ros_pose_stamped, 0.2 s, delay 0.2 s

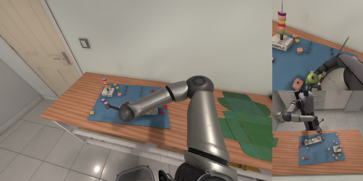R 474 -2 140, 30 40 -87, 80 -59 0, 9, tips 13 24 104, 13 54 105, 6 37 56, -8 34 50. Base. Camera 130 -20 637, 68 -16 -72, -23 -97 0
pose: {position: {x: 0.4735, y: -0.0025, z: 0.1395}, orientation: {x: -0.863, y: -0.435, z: -0.231, w: 0.117}}
gripper: {position: 0.0094}
thumb: {thumb_x: 0.0130, thumb_y: 0.0237, thumb_z: 0.1041}
index: {index_x: 0.0126, index_y: 0.0544, index_z: 0.1052}
middle: {middle_x: 0.0056, middle_y: 0.0371, middle_z: 0.0563}
ring: {ring_x: -0.0081, ring_y: 0.0338, ring_z: 0.0502}
base: {forward: 0.0000, left: 0.0000, turn_left: 0.000}

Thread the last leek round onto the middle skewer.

pose: {position: {x: 0.4647, y: -0.0823, z: 0.1992}, orientation: {x: -0.926, y: -0.277, z: -0.247, w: 0.074}}
gripper: {position: 0.0000}
thumb: {thumb_x: 0.0138, thumb_y: 0.0380, thumb_z: 0.1000}
index: {index_x: 0.0148, index_y: 0.0403, index_z: 0.1010}
middle: {middle_x: 0.0057, middle_y: 0.0372, middle_z: 0.0540}
ring: {ring_x: -0.0081, ring_y: 0.0343, ring_z: 0.0479}
base: {forward: -0.0001, left: 0.0000, turn_left: 0.000}
